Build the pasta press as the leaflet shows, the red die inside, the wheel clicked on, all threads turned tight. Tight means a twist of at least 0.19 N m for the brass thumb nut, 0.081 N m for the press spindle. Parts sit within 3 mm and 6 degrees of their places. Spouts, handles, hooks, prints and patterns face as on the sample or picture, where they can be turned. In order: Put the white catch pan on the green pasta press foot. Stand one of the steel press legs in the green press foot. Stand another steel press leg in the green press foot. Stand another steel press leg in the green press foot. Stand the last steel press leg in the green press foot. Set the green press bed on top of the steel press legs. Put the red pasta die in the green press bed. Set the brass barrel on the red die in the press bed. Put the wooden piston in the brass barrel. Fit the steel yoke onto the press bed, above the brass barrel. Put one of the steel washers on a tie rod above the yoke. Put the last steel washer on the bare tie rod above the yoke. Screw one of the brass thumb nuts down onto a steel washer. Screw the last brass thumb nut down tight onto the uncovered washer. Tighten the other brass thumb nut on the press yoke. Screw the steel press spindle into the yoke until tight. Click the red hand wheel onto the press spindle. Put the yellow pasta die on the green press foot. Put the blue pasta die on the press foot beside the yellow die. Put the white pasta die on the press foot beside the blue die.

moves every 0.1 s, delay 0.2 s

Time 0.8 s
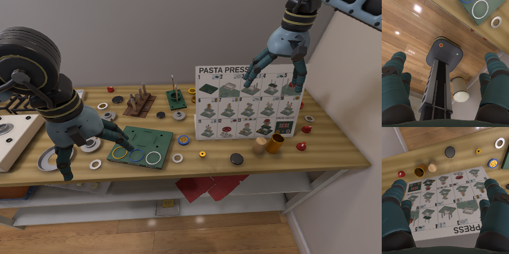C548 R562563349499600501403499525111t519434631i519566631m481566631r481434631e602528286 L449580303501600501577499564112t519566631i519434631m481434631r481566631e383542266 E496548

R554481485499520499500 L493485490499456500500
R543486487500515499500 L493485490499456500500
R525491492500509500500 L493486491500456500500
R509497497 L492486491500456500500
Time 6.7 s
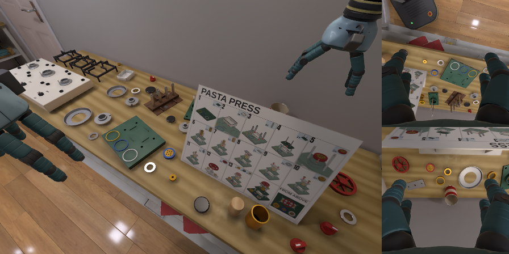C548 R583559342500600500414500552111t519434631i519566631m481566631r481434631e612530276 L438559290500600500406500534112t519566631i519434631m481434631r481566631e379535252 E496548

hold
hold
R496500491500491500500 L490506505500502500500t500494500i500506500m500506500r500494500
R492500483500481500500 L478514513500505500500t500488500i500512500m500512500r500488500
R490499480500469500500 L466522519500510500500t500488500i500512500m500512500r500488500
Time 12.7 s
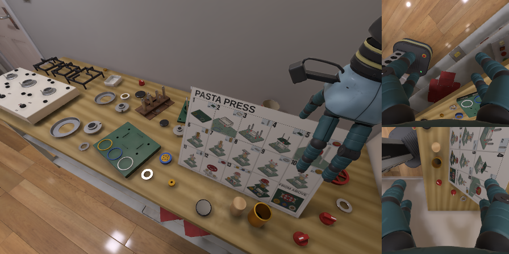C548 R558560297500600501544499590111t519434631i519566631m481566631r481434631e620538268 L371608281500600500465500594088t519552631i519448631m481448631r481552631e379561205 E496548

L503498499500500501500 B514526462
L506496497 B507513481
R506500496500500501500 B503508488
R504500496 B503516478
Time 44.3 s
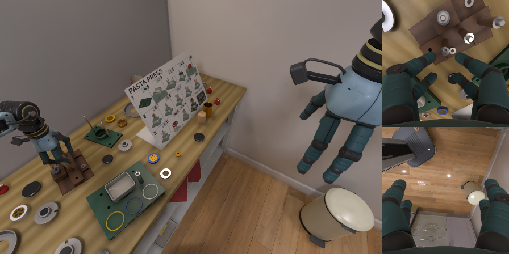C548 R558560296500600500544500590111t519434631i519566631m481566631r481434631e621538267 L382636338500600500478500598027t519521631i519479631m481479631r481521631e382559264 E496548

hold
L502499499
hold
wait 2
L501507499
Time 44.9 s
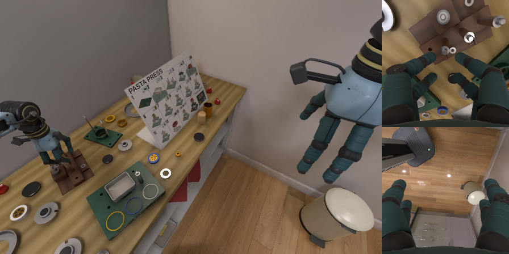C548 R558560296500600500544500590111t519434631i519566631m481566631r481434631e621538267 L382636338500600500478500598027t519521631i519479631m481479631r481521631e382559264 E496548

L501515498
L501522498
L501524498
L501519499
L501513499
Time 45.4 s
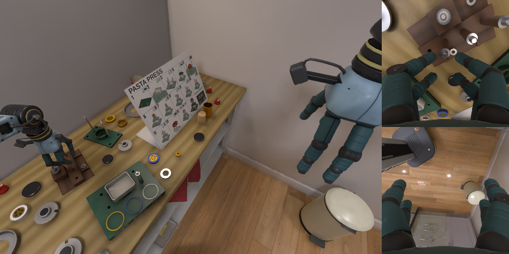C548 R558560296500600500544500590111t519434631i519566631m481566631r481434631e621538267 L382641338500600500479500598027t519521631i519479631m481479631r481521631e383562266 E496548

L501506499
hold
hold
Lt500495500i500505500m500505500r500495500
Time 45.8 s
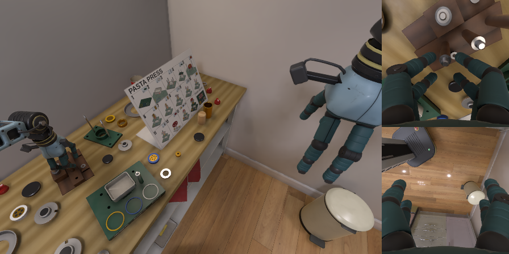C548 R558560296500600500544500590111t519434631i519566631m481566631r481434631e621538267 L382646338500600500478500598027t519521631i519479631m481479631r481521631e383563266 E496548

L500499499t500490500
Lt500495500i500505500r500495500
Lt500495500i500505500m500505500r500495500
Lt500500501i500505500m500505500r500495500
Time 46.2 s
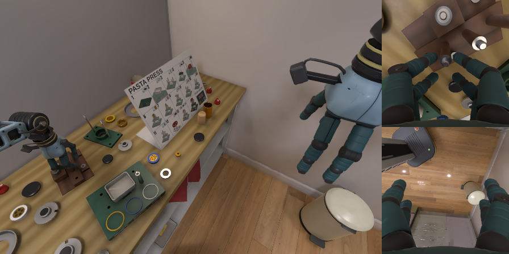C548 R558560296500600500544500590111t519434631i519566631m481566631r481434631e621538267 L382646338500600500479500598016t519515631i519483631m481482631r481518631e383563266 E496548

Lt500499500i500501500m500501500r500499500
Lt500494497i500509496m500507497r500493497
Lt500488494i500517492m500515493r500485493
Lt500485493i500522489m500519490r500480490
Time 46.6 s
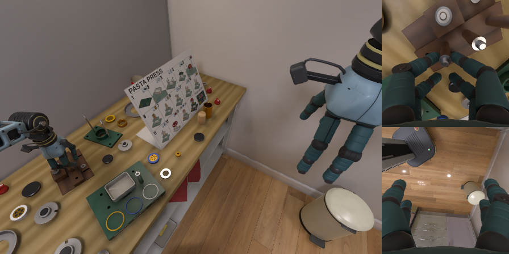C548 R558560296500600500544500590111t519434631i519566631m481566631r481434631e621538267 L382646338500600500478500598013t519514631i519485631m481487630r481513631e383563266 E496548

Lm500514493r500486493
Lt500486494i500522490m500512494r500487494
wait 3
L501491499
L503482499
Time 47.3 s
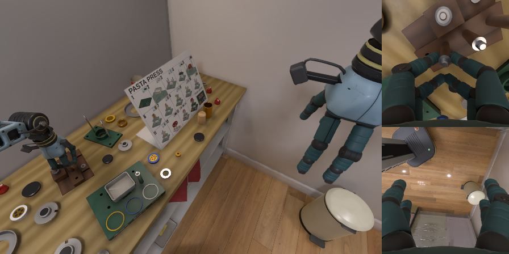C548 R558560296500600500544500590111t519434631i519566631m481566631r481434631e621538267 L382646338500600500478500598011t519513630i519486631m481494628r481505628e383563266 E496548

L513473499500499500500
L525470499500497500500
L542474500500495500500e500489503
L555480500499493500500
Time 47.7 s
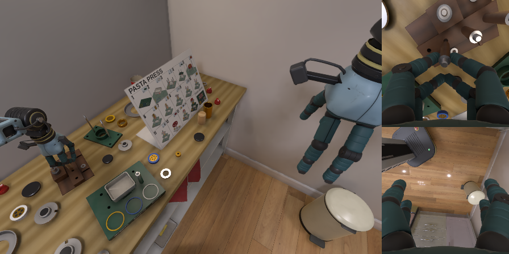C548 R558560296500600500544500590111t519434631i519566631m481566631r481434631e621538267 L386639338500600500477500597011t519513630i519486631m481494628r481505628e382560264 E496548

L563487500499492500500
L565491500499492500500
L566494500499492500500
L566495500499492499500
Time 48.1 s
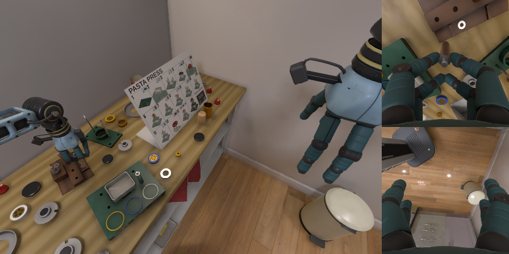C548 R558560296500600500544500590111t519434631i519566631m481566631r481434631e620538267 L406634338500600500469500595011t519513630i519486631m481494628r481505628e384558267 E496548

L566496499499492499500
L566497499499492499500e522500528
L564500500499493499500
L560505500500493500500
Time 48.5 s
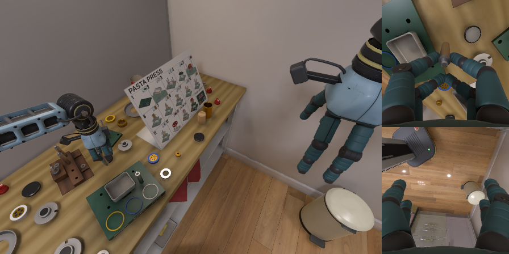C548 R558560296500600500544500590111t519434631i519566631m481566631r481434631e620538267 L428632338500600498460502592011t519513630i519486631m481494628r481505628e389559275 E496548

L547513500500494500500
L533519499
L517516499500498499500
L507508498500499499500
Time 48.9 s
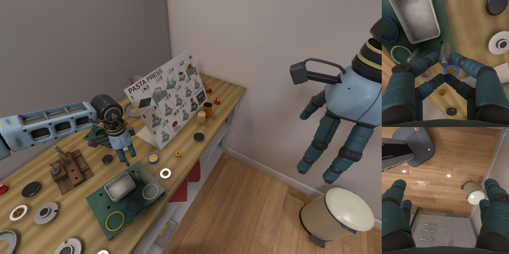C548 R558560296500600500544500590111t519434631i519566631m481566631r481434631e620538267 L446636338500600498453502588011t519513630i519486631m481494628r481505628e397560283 E496548

hold
hold
hold
hold
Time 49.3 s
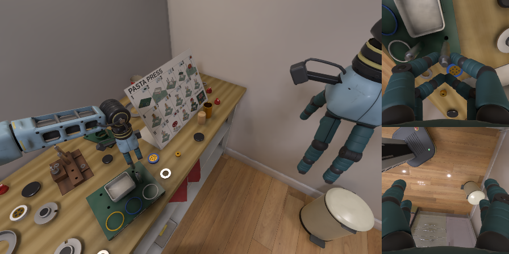C548 R558560296500600500544500590111t519434631i519566631m481566631r481434631e620538267 L448639338501600498452502588011t519513630i519486631m481494628r481505628e399562284 E496548

hold
L499499499
hold
L499499499
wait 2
L496505497
L493510496
L493512496i500523489r500488493
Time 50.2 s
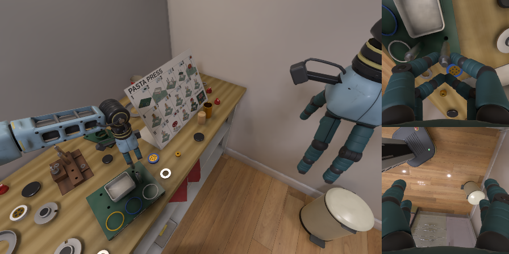C548 R558560296500600500544500590111t519434631i519566631m481566631r481434631e620538267 L448639338501600498452502588011t519513630i519486631m481494628r481505628e398562284 E496548

L496509497
L499507498
L500506499
L500504499
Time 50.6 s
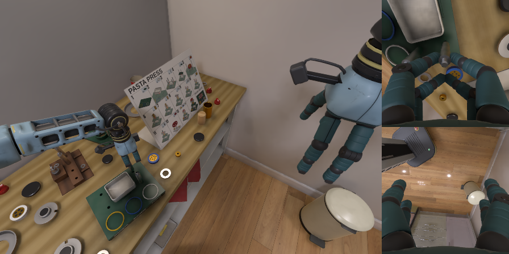C548 R558560296500600500544500590111t519434631i519566631m481566631r481434631e620538267 L446642337501600497452503588011t519513630i519486631m481494628r481505628e398563283 E496548

hold
hold
hold
L500502499
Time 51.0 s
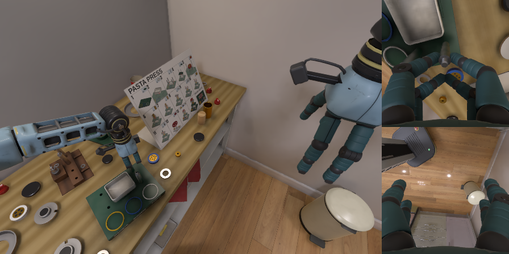C548 R558560296500600500544500590111t519434631i519566631m481566631r481434631e620538267 L446644337501600497452503588011t519513630i519486631m481494628r481505628e398564283 E496548

L500506499t500490496i500517492m500510495r500491495
Lt500496499i500506498m500503499r500497499
Lt500501500i500499500m500499500r500501500
Lt500503500i500497500m500497500r500503500
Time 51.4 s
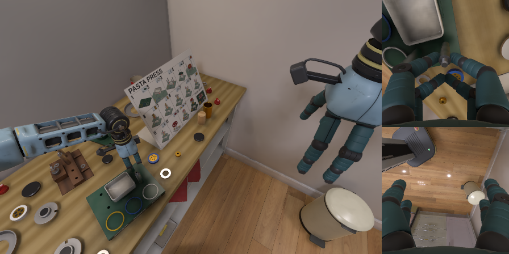C548 R558560296500600500544500590111t519434631i519566631m481566631r481434631e620538267 L446646337501600498452502588012t519513630i519485631m481494628r481505628e398565284 E496548

Lt500505500i500495500m500495500r500505500
Lt500506500i500495500m500492502r500509502
Lt500504500i500497500m500491502r500510502
Li500499500m500492502r500509502
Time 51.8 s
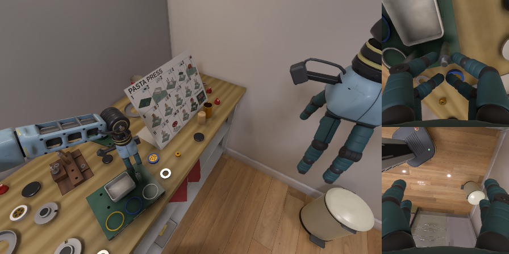C548 R558560296500600500544500590111t519434631i519566631m481566631r481434631e620538267 L446646337501600498452502588021t519518631i519481631m481488628r481511629e398565284 E496548

hold
Lm500497501
Lm500498501r500502501
hold
hold
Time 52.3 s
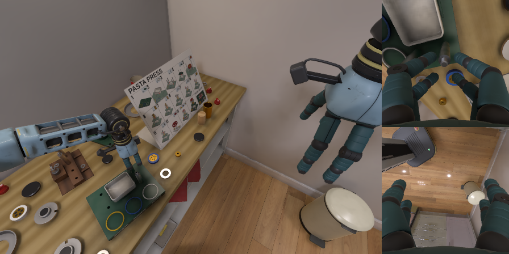C548 R558560296500600500544500590111t519434631i519566631m481566631r481434631e620538267 L446646337501600498452502588024t519520631i519479631m481480631r481520631e398565284 E496548

L500486499
L498472499t500501500i500499500m500499500r500501500
L488460500500503500500
L475459502500505500500m500499500
L459468503500509500500
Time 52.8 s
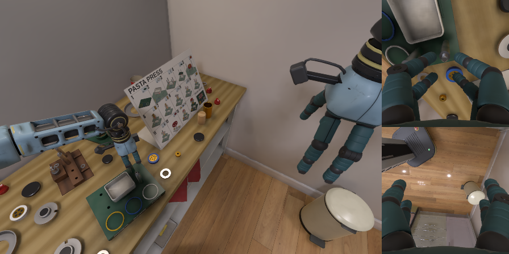C548 R558560296500600500544500590111t519434631i519566631m481566631r481434631e620538266 L445638337500600498453502588026t519521631i519479631m481479631r481521631e396562282 E496548

L448480505500511500500
L441490505500513500500e482491480
L439495505501513500500
L438497505501513501500
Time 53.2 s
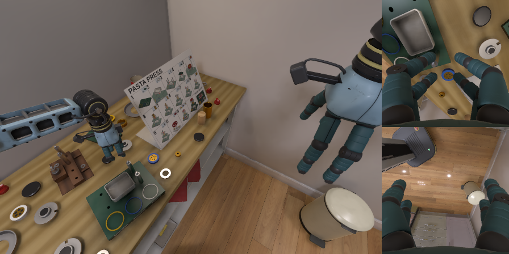C548 R558560296500600500544500590111t519434631i519566631m481566631r481434631e620538267 L429630339501600498464502593026t519521631i519479631m481479631r481521631e390558276 E496548

L439498505501513501500
L439498505501513501500
L439499505501513500500
L439499505501513500500
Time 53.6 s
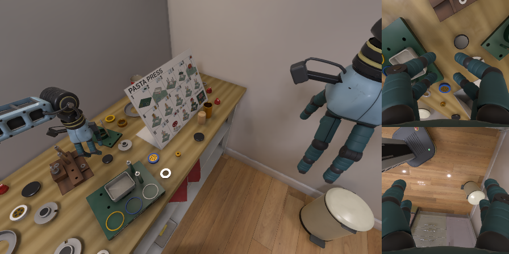C548 R558560296500600500544500590111t519434631i519566631m481566631r481434631e620538267 L408629342500600499479501598026t519521631i519479631m481479631r481521631e385557271 E496548

L439501505501513501500
L441504505501513501500
L446509504501512501500
L458516503501510501500
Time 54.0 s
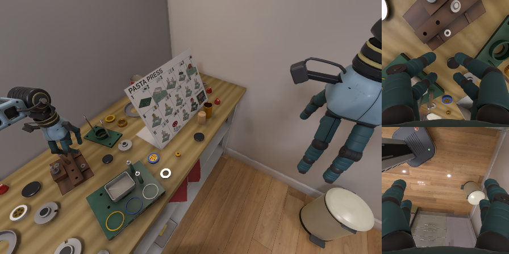C548 R558560296500600500544500590111t519434631i519566631m481566631r481434631e621538267 L386629344501600499494501600026t519521631i519479631m481479631r481521631e385558269 E496548

L472520502501507501500
L486516501
L495508500500502501500
hold
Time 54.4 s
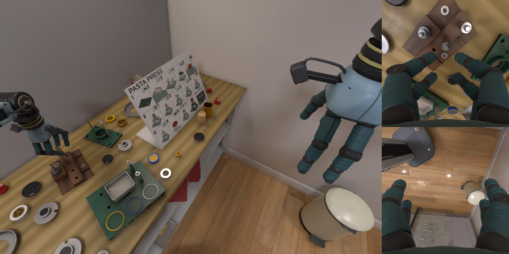C548 R558560296500600500544500590111t519434631i519566631m481566631r481434631e621538267 L375635345501600500504500600026t519521631i519479631m481479631r481521631e387561272 E496548

hold
hold
hold
hold
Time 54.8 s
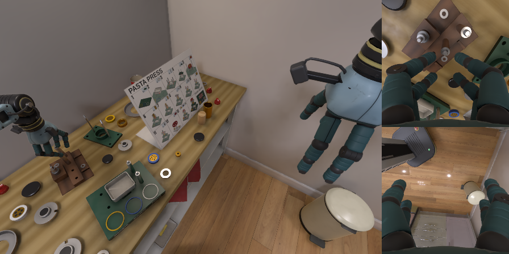C548 R558560296500600500544500590111t519434631i519566631m481566631r481434631e621538267 L374636345500600500505500600026t519521631i519479631m481479631r481521631e387561272 E496548

hold
L502499499
hold
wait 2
L501507499
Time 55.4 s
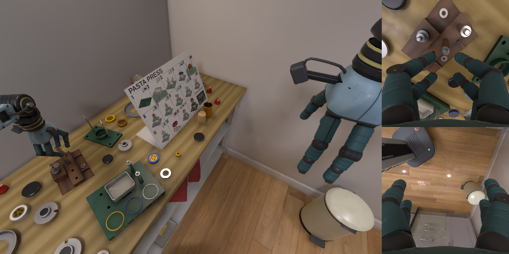C548 R558560296500600500544500590111t519434631i519566631m481566631r481434631e621538267 L374636345500600500505500600026t519521631i519479631m481479631r481521631e387561272 E496548

L501515498501500500500
L501522498
L501524498
L501520499
L501513499
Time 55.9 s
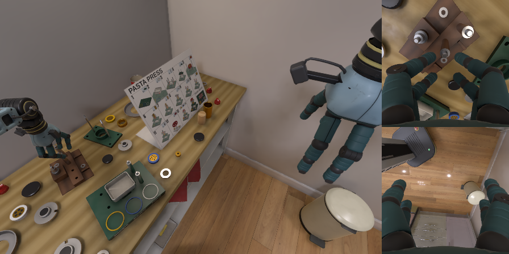C548 R558560296500600500544500590111t519434631i519566631m481566631r481434631e621538267 L375641345500600500505500600026t519521631i519479631m481479631r481521631e388564273 E496548

L501506499
hold
hold
Lt500495500i500505500m500505500r500495500
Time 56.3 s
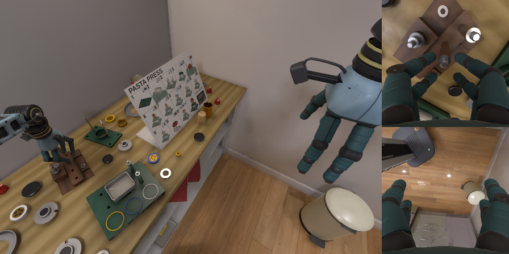C548 R558560296500600500544500590111t519434631i519566631m481566631r481434631e621538267 L375646345500600500505500600026t519521631i519479631m481479631r481521631e389565274 E496548

Lt500491500
Lt500496500i500505500m500505500r500495500
Lt500496500i500505500m500505500r500495500
Li500505500m500505500r500495500
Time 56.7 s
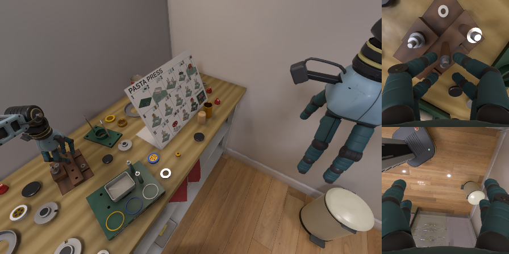C548 R558560296500600500544500590111t519434631i519566631m481566631r481434631e621538267 L375646345500600500505500600017t519515631i519482631m481483631r481517631e389565274 E496548

Lt500495498i500507497m500507497r500493497
Lt500490496i500515493m500514494r500486494
Lt500486493i500522489m500518490r500481490
Lt500487494r500486492
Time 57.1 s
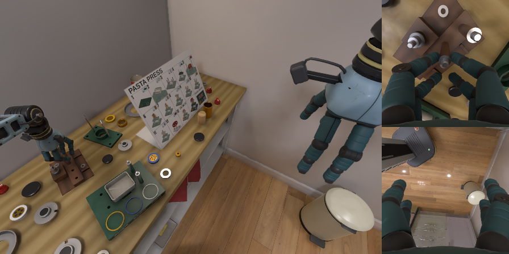C548 R558560296500600500544500590111t519434631i519566631m481566631r481434631e621538267 L375646345500600500505500600013t519514631i519485631m481489630r481511630e389565274 E496548

Lt500486494i500522489m500513493r500487493
Li500522490
hold
hold
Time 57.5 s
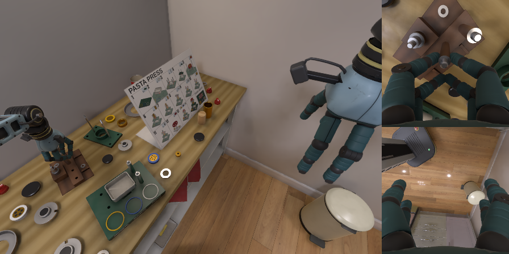C548 R558560296500600500544500590111t519434631i519566631m481566631r481434631e621538267 L375646345500600500505500600011t519512630i519486631m481494627r481505627e389565274 E496548

hold
hold
L500498498
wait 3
L501491499
L502483498
L509474493500498500500
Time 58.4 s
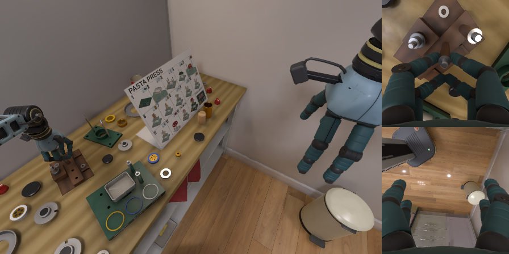C548 R558560296500600500544500590111t519434631i519566631m481566631r481434631e621538267 L375646345500600500505500600011t519512630i519486631m481494627r481505627e389565273 E496548

L519471486500495500500
L532474477499491500500
L542479470499489500500e483485474
L549486465499487500500
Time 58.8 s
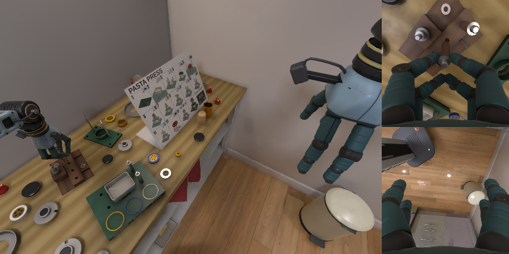C548 R558560296500600500544500590111t519434631i519566631m481566631r481434631e621538266 L378638342500600501501499600011t519512630i519486631m481494627r481505627e384560267 E496548

L552491463499487499500
L552495462499487499500
L552495463499487499500
L552495463499486499500
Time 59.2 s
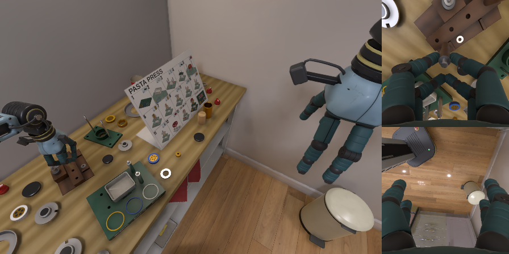C548 R558560296500600500544500590111t519434631i519566631m481566631r481434631e621538267 L394634331499600500486500599011t519512630i519486631m481494627r481505627e379558258 E496548

L553495463499486499500
L553496463499486499500
L553498463498487499500
L551502464498487499500
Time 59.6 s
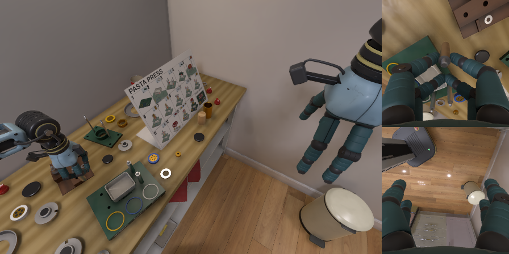C548 R558560296500600500544500590111t519434631i519566631m481566631r481434631e621538267 L412632318500600500471500596011t519512630i519486631m481494627r481505627e377557253 E496548

L547507466499488499500
L537514473499490499500e503504509
L526519481499493499500e504504511
L514515489499496499500
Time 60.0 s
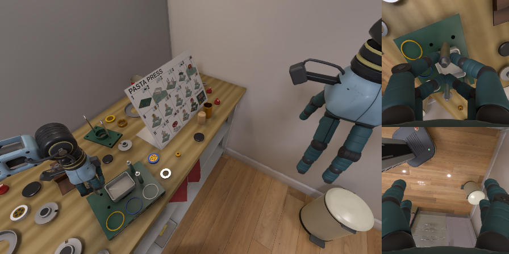C548 R558560296500600500544500590111t519434631i519566631m481566631r481434631e620538267 L428634307500600499457501590011t519512630i519486631m481494627r481505627e377559254 E496548

L507508494
hold
hold
L500499499
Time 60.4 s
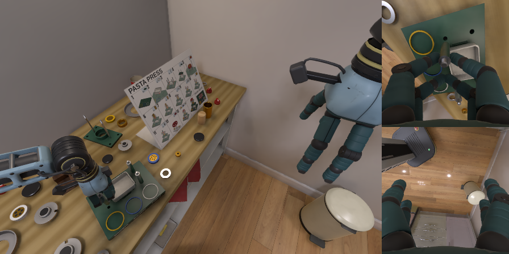C548 R558560296500600500544500590111t519434631i519566631m481566631r481434631e620538267 L433638303501600498452502588011t519512630i519486631m481494627r481505627e378559256 E496548

hold
hold
L499500500
hold
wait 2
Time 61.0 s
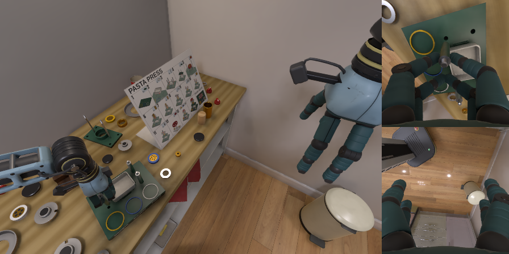C548 R558560296500600500544500590111t519434631i519566631m481566631r481434631e620538267 L433638303501600498452502588011t519512630i519486631m481494627r481505627e378559256 E496548

L497505497
L494510496
L494512496
L497509497
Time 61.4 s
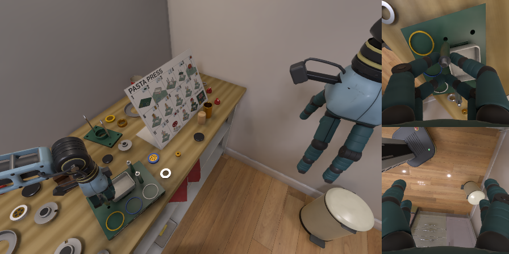C548 R558560296500600500544500590111t519434631i519566631m481566631r481434631e620538267 L432640303501600498452502588011t519512630i519486631m481494627r481505627e378560256 E496548

L499507498
L500506498
L501504499t500487495i500523489
L501502499
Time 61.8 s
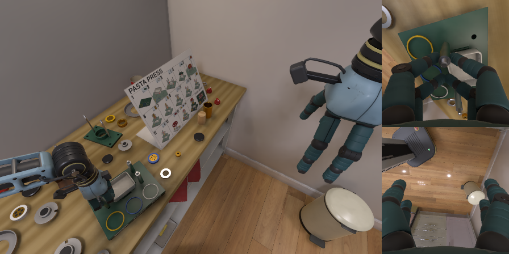C548 R558560296500600500544500590111t519434631i519566631m481566631r481434631e620538267 L431643302501600498452502588011t519512630i519486631m481494627r481505627e378560256 E496548

hold
hold
hold
hold
hold
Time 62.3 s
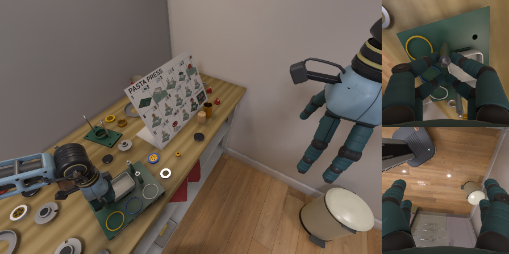C548 R558560296500600500544500590111t519434631i519566631m481566631r481434631e620538267 L432644302501600498452502588011t519513630i519486631m481494627r481505627e378561256 E496548

hold
L500499498
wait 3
L501502499
L501506499t500490496i500517492m500509495r500490495
Lt500497499i500506498m500503499r500497499
L500503499t500501500i500499500m500499500r500501500
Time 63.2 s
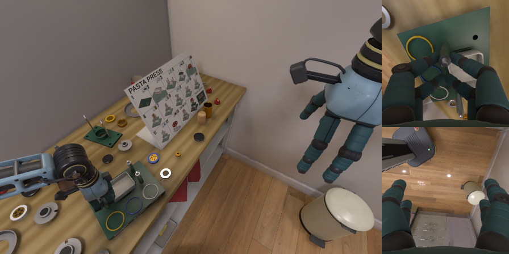C548 R558560296500600500544500590111t519434631i519566631m481566631r481434631e620538267 L432644302501600498452502588011t519513630i519486631m481494627r481505627e378561256 E496548

Lt500503500i500497500m500497500r500503500
Lt500505500i500495500m500495500r500505500
hold
Li500498500m500495501r500506501
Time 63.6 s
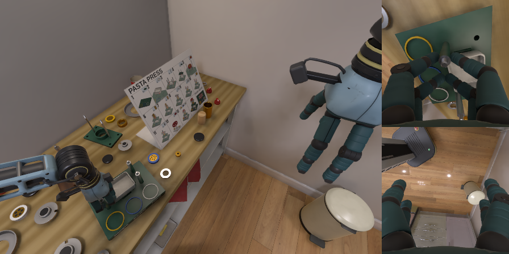C548 R558560296500600500544500590111t519434631i519566631m481566631r481434631e620538267 L432646302501600498452502588016t519515630i519483631m481492628r481508628e378561256 E496548

Lt500502500m500493502r500507502
Lm500493503r500507503
Lm500494502r500506502
hold
